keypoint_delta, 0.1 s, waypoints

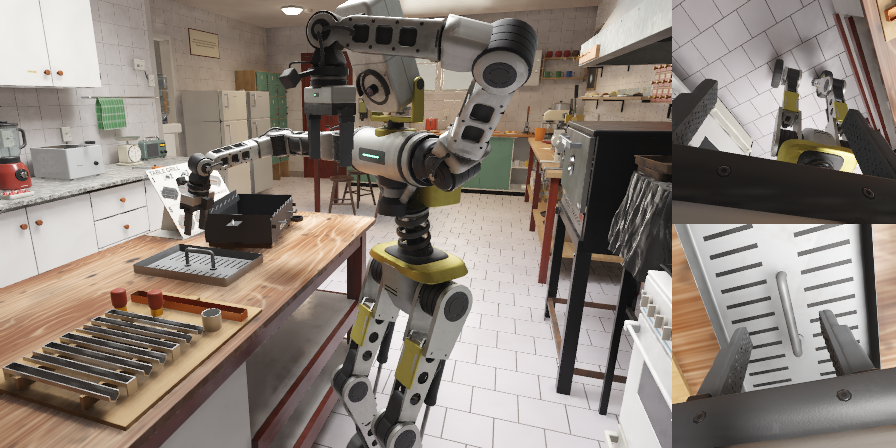R -451 393 1369, -20 98 7, 35 0 94, 60. L -13 99 819, 0 100 0, -48 0 88, 110. Base. Camera 527, 0 27 96, 100 1 0

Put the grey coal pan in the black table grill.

R502532502499500500500500500 L500500500 B500500500
